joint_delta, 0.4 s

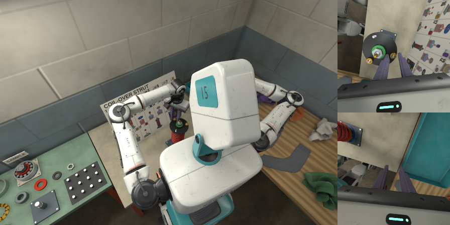R joints 104 76 -91 118 -81 99 22, 372 -349 1027, 0 0 -100, 36 -93 0, 36. L joints 104 2 -94 85 -76 88 -153, 412 -60 1024, 0 0 -100, 82 58 0, 29. Torso joints 389. Base. Camera -102 238 1856, 54 -27 -80, -42 -91 2

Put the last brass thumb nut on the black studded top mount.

L538497536473535547491501 B500500500
